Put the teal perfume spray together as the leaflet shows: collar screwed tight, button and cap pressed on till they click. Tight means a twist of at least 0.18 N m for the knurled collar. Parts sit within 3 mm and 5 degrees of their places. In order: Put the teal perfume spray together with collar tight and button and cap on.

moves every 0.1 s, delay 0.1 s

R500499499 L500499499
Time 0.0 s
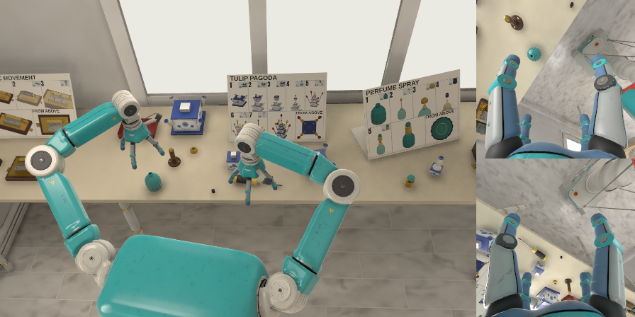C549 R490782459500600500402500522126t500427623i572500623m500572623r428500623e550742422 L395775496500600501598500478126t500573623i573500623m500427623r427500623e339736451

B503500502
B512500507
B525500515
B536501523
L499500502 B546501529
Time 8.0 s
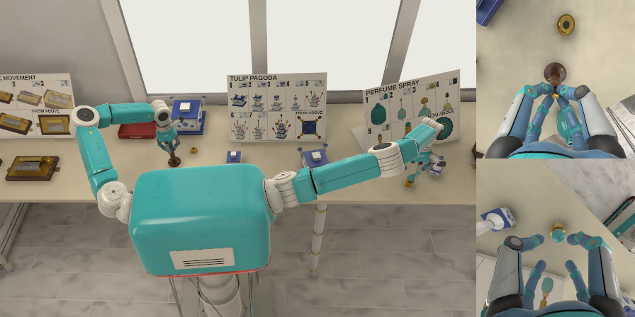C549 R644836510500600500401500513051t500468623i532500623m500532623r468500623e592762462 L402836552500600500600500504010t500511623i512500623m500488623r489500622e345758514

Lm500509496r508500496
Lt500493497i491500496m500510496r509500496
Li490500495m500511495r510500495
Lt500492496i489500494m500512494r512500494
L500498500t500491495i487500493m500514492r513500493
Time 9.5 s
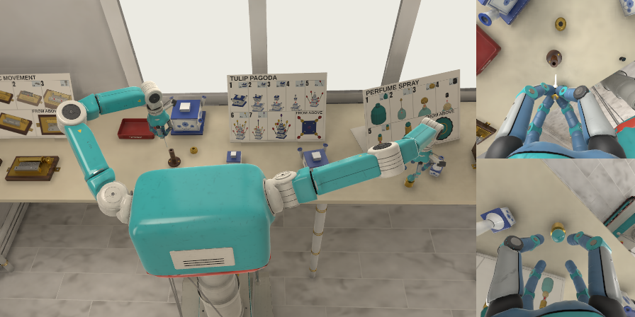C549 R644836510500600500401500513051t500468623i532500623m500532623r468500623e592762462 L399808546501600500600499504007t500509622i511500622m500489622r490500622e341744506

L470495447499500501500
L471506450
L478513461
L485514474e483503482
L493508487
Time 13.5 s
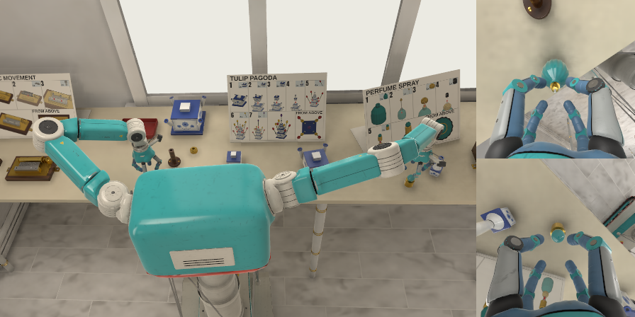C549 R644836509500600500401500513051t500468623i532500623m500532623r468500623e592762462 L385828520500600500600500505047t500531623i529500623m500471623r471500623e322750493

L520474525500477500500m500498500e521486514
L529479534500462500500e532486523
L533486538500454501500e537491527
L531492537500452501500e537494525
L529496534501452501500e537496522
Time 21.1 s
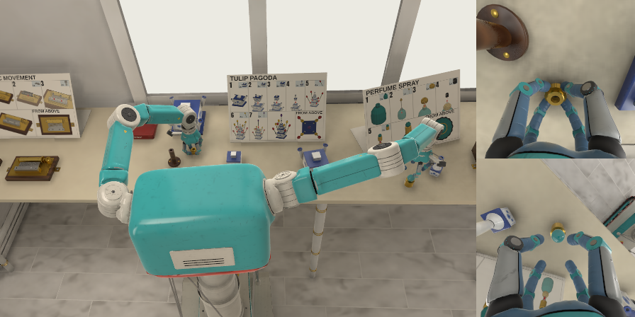C549 R644836509500600500401500513051t500468623i532500623m500532623r468500623e592762462 L423856566500600500434500575025t500519623i519500623m500480623r481500622e376767523

L500474499t500469477
L500464499500498500500
L498458498500495500500
L497448496500490500500
L494441493500484501500
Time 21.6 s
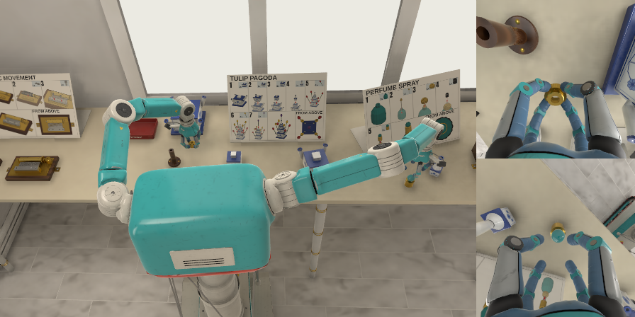C549 R644836510500600500401500513051t500468623i532500623m500532623r468500623e592762462 L423842565500600500432500573025t500519622i519500623m500480623r481500622e373758522

L485444481500480501500
L475454469500478500500
L465471459500477500500e463461471
L460486453499477500500
L458495450499477501500
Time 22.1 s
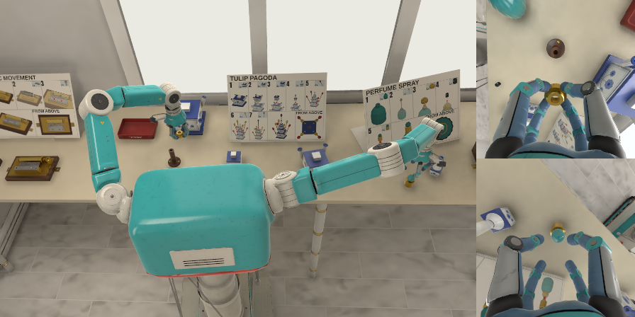C549 R644836509500600500401500513051t500468623i532500623m500532623r468500623e592762462 L412817553500600501410500544025t500519622i519500623m500480623r481500622e360736510

L458498449499477501500
L459500450500479500500
L462501453500483500500
L469502462499488501500
L478501474499492501500
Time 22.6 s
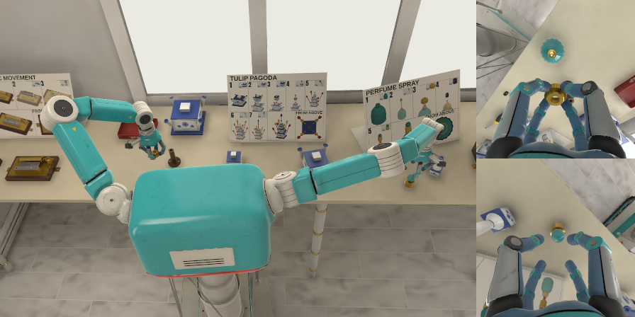C549 R644836509500600500401500513051t500468623i532500623m500532623r468500623e592762462 L390817527500600501400500506025t500519622i519500623m500480623r481500622e339726491

L489500487
hold
hold
L500499500500500500500
L500500500
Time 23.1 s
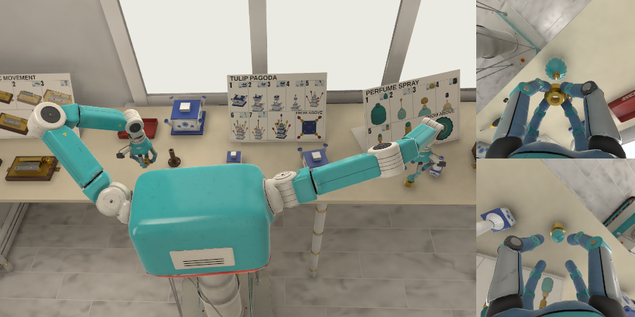C549 R644836509500600500401500513051t500468623i532500623m500532623r468500623e592762462 L385817520500600500400500499025t500519622i519500623m500480623r481500622e333726485

L499508500
L499517500e505503510
L499523499e507505513
L500523499e507507514
L500520499e505508512
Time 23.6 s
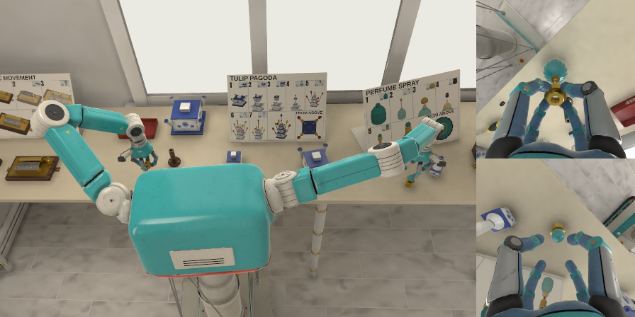C549 R644836509500600500401500513051t500468623i532500623m500532623r468500623e592762462 L384824520500600500400500499025t500519622i519500623m500480623r481500622e335728489

L500515500e504506510
L500512500e503505508
L500509499500499499500e503504506
L500508499e500506505
L500507499500500500500e498508505
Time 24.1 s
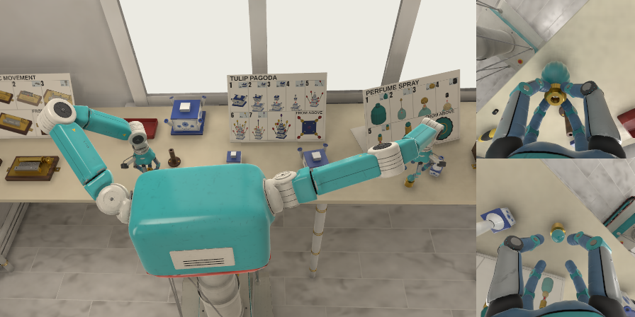C549 R644836509500600500401500513051t500468623i532500623m500532623r468500623e592762462 L384833520500600500400500498025t500519622i519500623m500480623r481500622e337731494

L500504499
hold
hold
L500502500500512500500t500469478i458499463r541499465e495508503
L499503500500526500500t500470479i459499464r540499466e489514503
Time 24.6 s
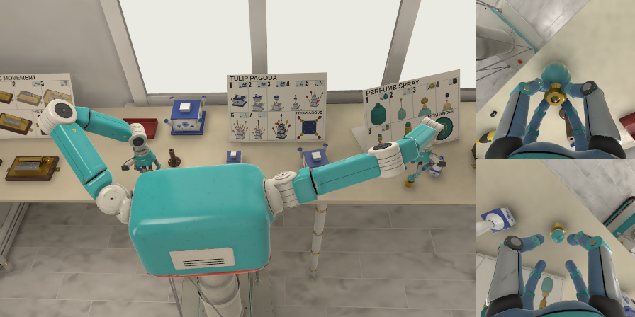C549 R644836509500600500401500513051t500468623i532500623m500532623r468500623e592762462 L384835520500600500400500498025t500519622i519500622m500480622r481500622e336733495

L499503500500540499500
L499503500500551499500i459499465m500541465r540499467
L499503500500557500500
L499503500500559500500e498506503
L499503500500558499500
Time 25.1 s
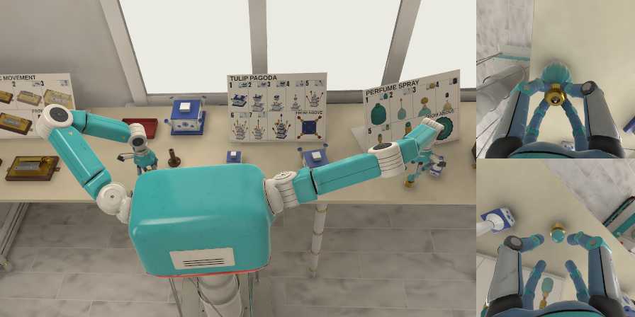C549 R644836509500600500401500513051t500468623i532500623m500532623r468500623e592762462 L384835520500600500426500568025t500519622i519500622m500480622r481500622e332738496

L499503500500558499500
L499503500500558499500e498506502
L499503500500559500500
L499503500500559500500
L499503500500559499500e497507501
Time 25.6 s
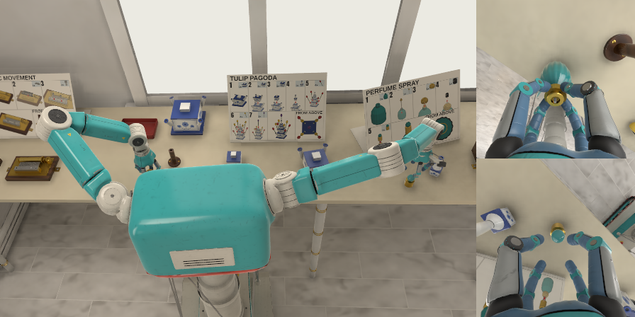C549 R644836509500600500401500513051t500468623i532500623m500532623r468500623e592762462 L384835520500600500524500597025t500519622i519500622m500480622r481500622e330741496

L499503500500558499500
L499503500500558499500
L499503500500558499500e498505501
L499503500500558499500
L499503500500559500500
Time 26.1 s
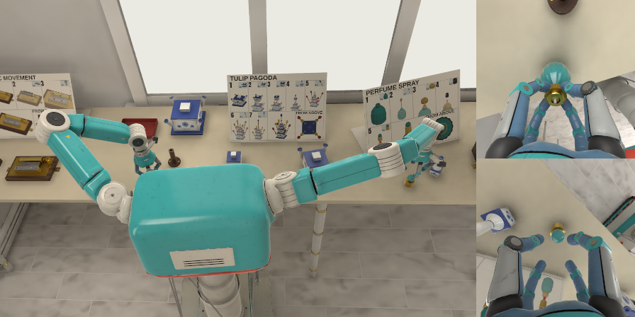C549 R644836509500600500401500513051t500468623i532500623m500532623r468500623e592762462 L384836520500600501597500526025t500519622i519500622m500481622r480500622e328743495

L499503500500558500500e499505502
L499503500499558500500
L499503500499559499500i459499465m500541464r541499467
L499503500499558499500i459499465r541499467e497505501
L499503500500558499500i459499465r541499466
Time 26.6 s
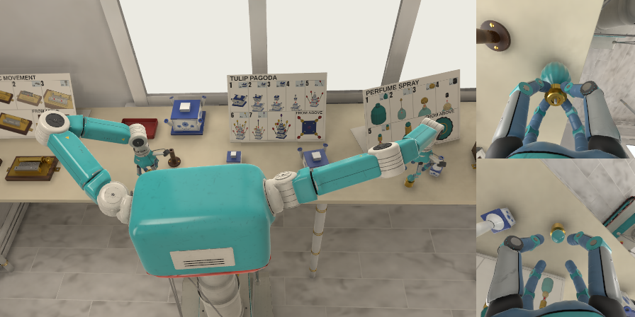C549 R644836509500600500401500513051t500468623i532500623m500532623r468500623e592762462 L385836520500600500569500428025t500519622i519500622m500481622r480500622e327745496

L499503500500558500500e500504502
L499503500500559500500
L499503500500559500500i459499465m500542464r541499466e500504502
L499503500499557499500i459499465r541499466
L499503500499549500500i459499464r541499466
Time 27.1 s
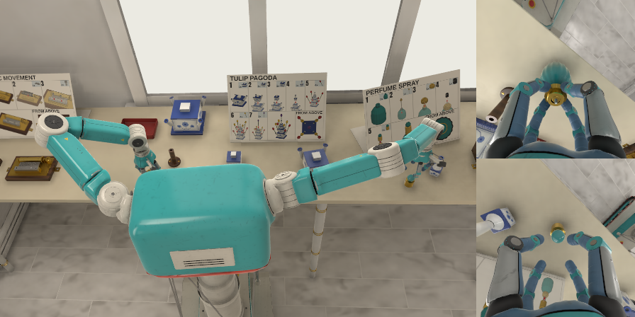C549 R644836509500600500401500513051t500468623i532500623m500532623r468500623e592762462 L385836520500600501470501405025t500519622i519500622m500481622r481500622e326747495

L499503500500538500500t500476485i466499476m500535475r534499477
L499501500500522500500t500491496i486499494m500514494r513499494e501500501
L499499500t500501500i500500501m500499500r499500500
L499499500t500502500i501500500m500498500r498500500
L499498500t500503500i502500500m500498500r498500500
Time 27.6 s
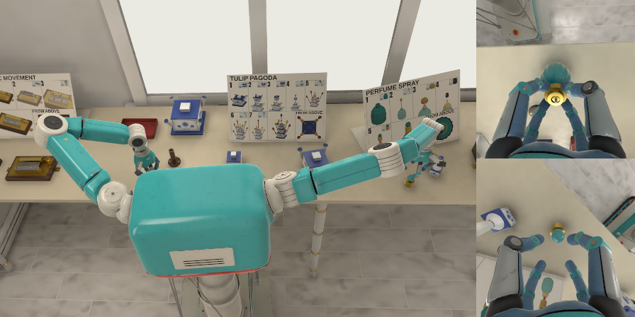C549 R644836509500600500401500513051t500468623i532500623m500532623r468500623e592762462 L384836520500600500424500436028t500521623i521500623m500479623r479500623e325747495

Lt500503500i503500499m500497500r497500500
L500498500500498500500t500510500i511500499m500489500r489500500
L500498500500489500500i513500499
L500498499500477500500t500507500i508500500
L500499499500463501500
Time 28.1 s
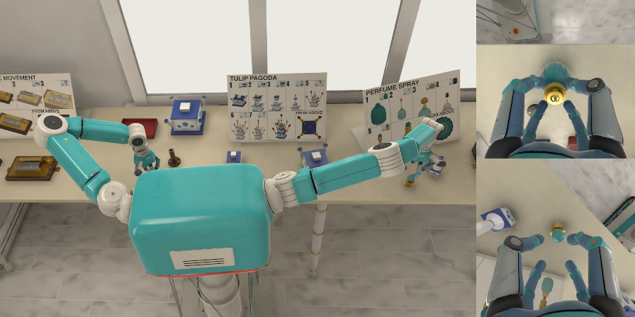C549 R644836509500600500401500513051t500468623i532500623m500532623r468500623e592762462 L384835520500600500428500431047t500530623i530500622m500470623r471500623e325747495

L500499499500452501500e503496501
L500499500500447501500
L500499500500446500500
L500499499500446500500e501496499
L500499499500446501500
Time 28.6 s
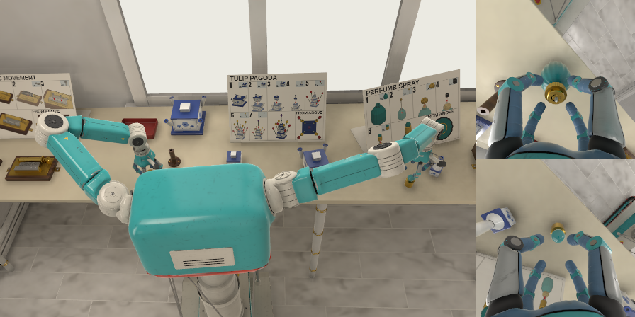C549 R644836509500600500401500513051t500468623i532500623m500532623r468500623e592762462 L384835520500600500505500400053t500533623i534500623m500467623r467500623e326746495

L500499499500446501500
L500499500500446501500e503497501
L500499499500446501500
L500498499501446501500e503495500
L500499499501446500500
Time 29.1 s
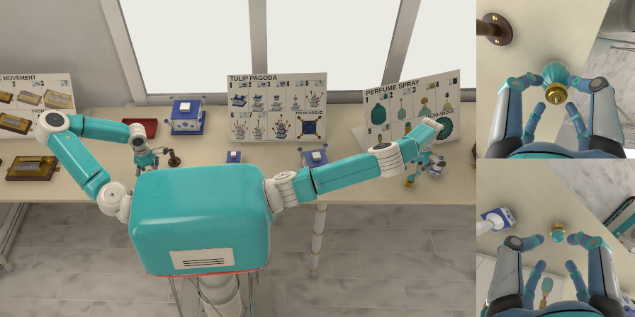C549 R644836509500600500401500513051t500468623i532500623m500532623r468500623e592762462 L384835520500600500587500451053t500533623i534500623m500467623r467500623e328744496

L500499500500446500500e503495500
L500499500500446501500
L500498500500446501500
L500499499500446501500e504496501
L500499499500446500500
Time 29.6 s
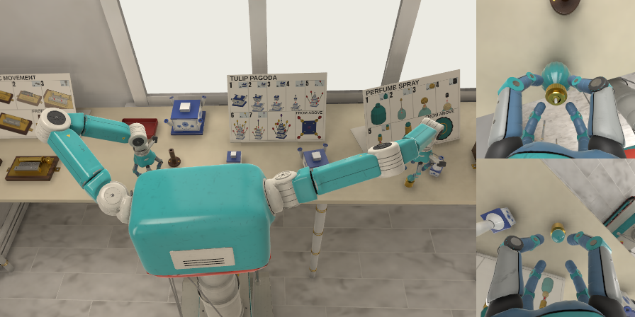C549 R644836509500600500401500513051t500468623i532500623m500532623r468500623e592762462 L384835520500600500588500547053t500533623i534500623m500467623r467500623e329742495

L500499499500446501500
L500499499500446501500e504494500
L500499500500446501500
L500498500500446501500t500497500i497500500m500504500r503500500
L500499499500446500500t500496500i496500500r504500500e504494500
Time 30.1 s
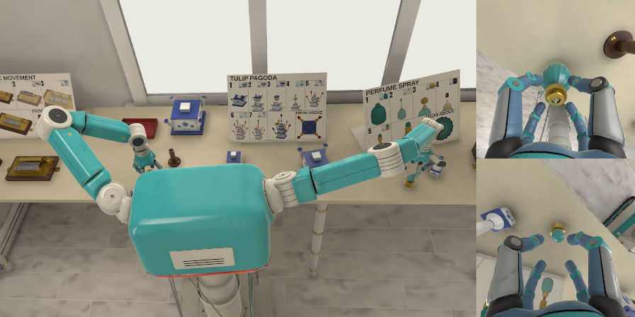C549 R644836509500600500401500513051t500468623i532500623m500532623r468500623e592762462 L384835520500600500508500600053t500533623i534500623m500467623r467500623e331739496

L500499499500448500500m500504500
L500499499500455501500t500497499i495500499m500506499r505500499
L500499500500465501500t500487496i481500494m500519493r519500494e498505501
L500499500500480500500t500497499i496500499m500504499r504500499
L499499499500493500500t500503502i504500502m500495502r495500502
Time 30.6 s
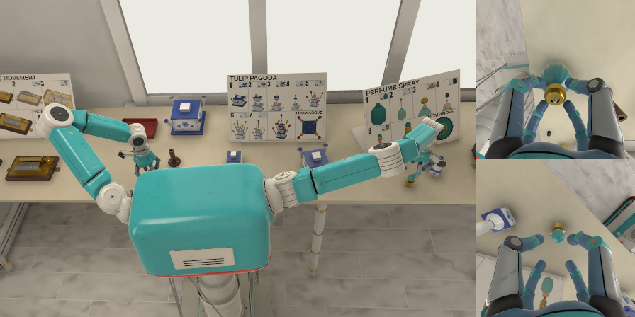C549 R644836509500600500401500513051t500468623i532500623m500532623r468500623e592762462 L384835520500600500430500571035t500525622i525500621m500477621r476500621e332738496

L500498499t500507503i508500503m500491503r491500503
Lr494500502
Lt500496500i497500500m500503500r503500500
L501498500t500491500i491500500m500509500r509500500
L502498500t500490496i487500495m500514495r513500495
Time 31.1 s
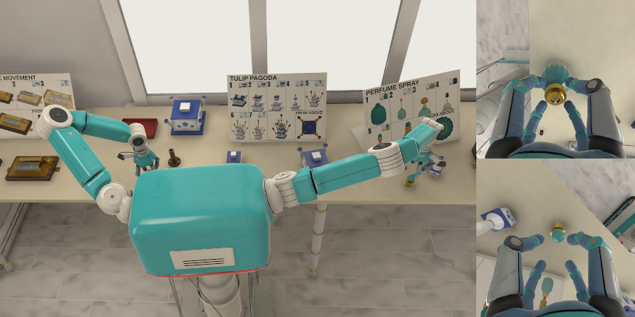C549 R644836509500600500401500513051t500468623i532500623m500532623r468500623e592762462 L384835520500600500425500566043t500528623i528500623m500472623r472500623e331739495

Lt500497500i498500500m500502500r502500500
Lt500499500i499500500m500501500r500500501
L500499500t500486494i480500491m500519491r518500492
L500500500t500474485i465500477m500535477r534500477
L500502499t500477486i468500479m500532479r531500479
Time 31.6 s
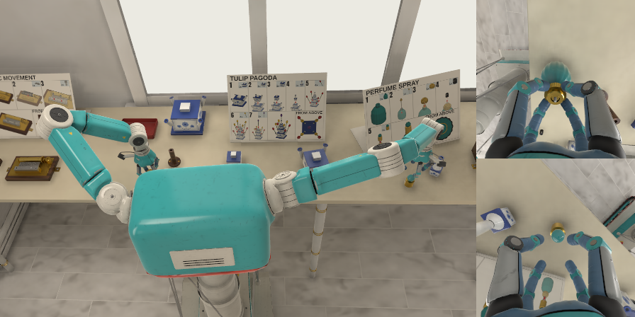C549 R644836509500600500401500513051t500468623i532500623m500532623r468500623e592762462 L385835520500600500425500567027t500520622i521500622m500480622r480500622e332739496

L500503499500502500500
L500503500500512500500t500477486i467500478m500533478r531500479
L500503500500524500500t500474483i464500473m500536474r534500475
L500503500500540499500t500471480i461500469m500539469r537500471
L500503500500553499500t500470478i460500466m500540466r538500468
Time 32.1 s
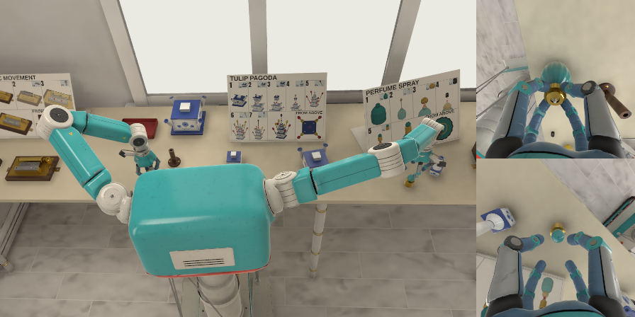C549 R644836509500600500401500513051t500468623i532500623m500532623r468500623e592762462 L385836520500600500444500583025t500519622i520500622m500480622r481500621e331739496

L500503500500558499500e498506502
L500503500500559499500t500471479i460500467
L500503500500559499500
L500503500500559499500e498506502
L500503500500559499500
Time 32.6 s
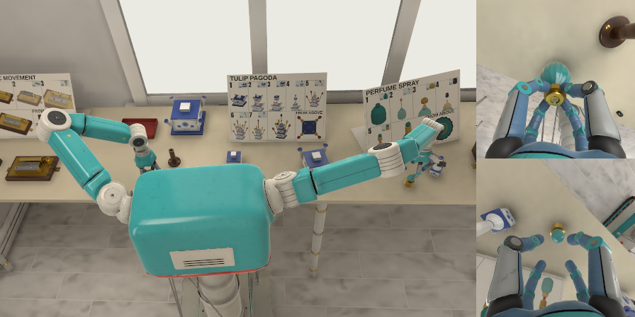C549 R644836509500600500401500513051t500468623i532500623m500532623r468500623e592762462 L385836520500600500545500589025t500519621i520500621m500480621r481500621e329743496

L500503500500559499500
L500503500500559499500e499505502
L500503500500559499500
L500503500500559499500
L500503500500560499500e500505502
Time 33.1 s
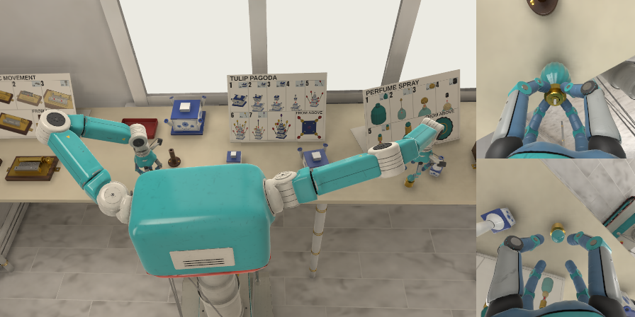C549 R644836509500600500401500513051t500468623i532500623m500532623r468500623e592762462 L385836520500600500600500503025t500519621i520500621m500480621r481500621e328744496

L500503500500559499500
L500503500500559500500
L500503500500559499500e500505502
L500503500499559499500
L500503500500559499500
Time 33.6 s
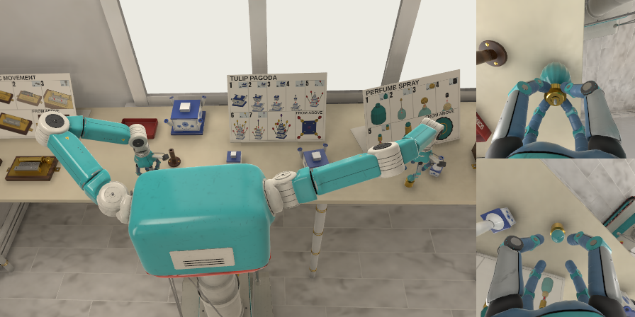C549 R644836509500600500401500513051t500468623i532500623m500532623r468500623e592762462 L385836520500600501549500413025t500519622i520500621m500480621r481500621e327746496

L500503500500560499500e500505502
L500503500500559499500
L501503501500558500500
L500503500500550500500
L500503500499539500500t500477486i467500478m500533478r531500479e502502503
